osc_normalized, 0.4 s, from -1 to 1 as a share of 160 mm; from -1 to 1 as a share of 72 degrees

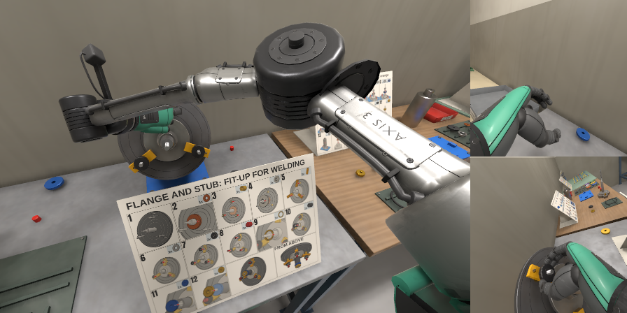R 616 11 306, 91 2 -42, -5 -99 -15, 32, tips 15 24 124, 23 71 125, 6 73 125, -10 40 64, -21 39 58. L 534 501 163, 82 -24 -51, -47 -80 -38, 52, tips 16 -13 124, 24 -80 125, 6 -81 125, -10 -40 66, -21 -39 60. Base. Head -18 40. Camera 92 -27 565, 71 -24 -66, -31 -95 1

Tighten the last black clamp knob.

[-0.001, -0.014, -0.003, 0.576, 0.013, -0.270, 0.66, 0.004, 0.039, -0.009, -0.001, -0.027, -0.003, -0.002, -0.025, -0.004, 0.000, -0.001, -0.018, 0.004, 0.001, -0.016, 0.000, 0.000, 0.000, 0.000, 0.000, 0.000, -0.09, 0.000, 0.000, 0.000, 0.000, 0.000, 0.000, 0.000, 0.000, 0.000, 0.000, 0.000, 0.000, 0.000, 0.000, 0.000, 0.000, 0.000, 0.000, 0.000, 0.000]
